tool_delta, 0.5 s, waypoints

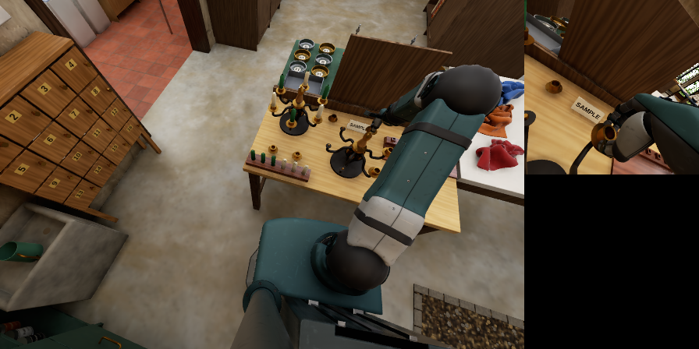R 497 730 579, -4 100 -1, 54 3 84, 20, tips 15 28 124, 24 64 125, 6 63 125. Base. Camera 885, 0 90 43, 100 0 0

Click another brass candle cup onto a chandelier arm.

R500499493499500500485t501520494i498490497m500492497 B500500500
